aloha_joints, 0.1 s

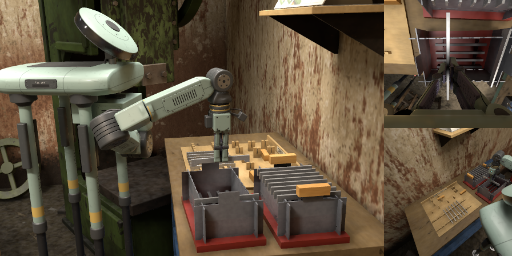R joints 87 110 -62 109 -60 108 11, 578 -175 202, 0 1 -100, 35 -94 -1, 5. Torso joints 611. Base. Camera 775 -1408 630, -22 94 -26, 98 22 -3
[1.515, 1.926, -1.078, 1.896, -1.041, 1.879, 0.200, 0.04, 0.611, 0.000, 0.000, 0.000]

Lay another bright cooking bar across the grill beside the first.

[1.537, 1.923, -1.133, 1.783, -1.110, 1.894, 0.038, 0.00, 0.612, 0.000, 0.000, 0.000]
